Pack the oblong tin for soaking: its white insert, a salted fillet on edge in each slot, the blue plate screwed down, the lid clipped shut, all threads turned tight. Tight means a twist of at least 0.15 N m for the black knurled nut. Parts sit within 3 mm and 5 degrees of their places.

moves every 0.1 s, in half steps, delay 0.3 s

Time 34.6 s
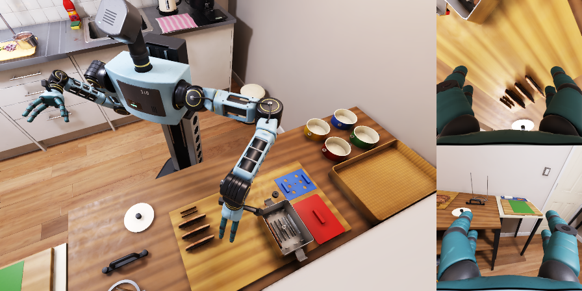C551 R320652411516514402404481482112t519434631i519566631m481566631r481434631e365697479 L503686318501600499456500410112t519572627i519427627m481428628r481572628e540630384

L377516534501572502500
L401540528501560502500
L433560521501540502500
L466566513
L488552507
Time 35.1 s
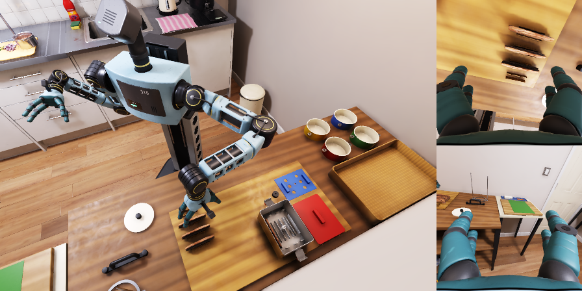C551 R319653411516514402404481482112t519434631i519566631m481566631r481434631e365697480 L475687325501600499414500449112t519572627i519427627m481428628r481572628e533643373

hold
L501510502500500500500
hold
hold
hold
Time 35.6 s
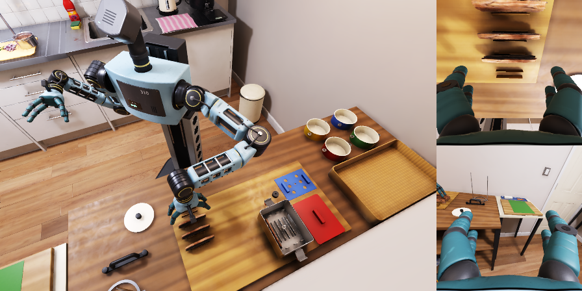C551 R320652411516514402404481482112t519434631i519566631m481566631r481434631e365697480 L469698327500600500408500461112t519572627i519427627m481428628r481572628e531647372

L501514502
L500528500
L500542500
L500544500
L501540502
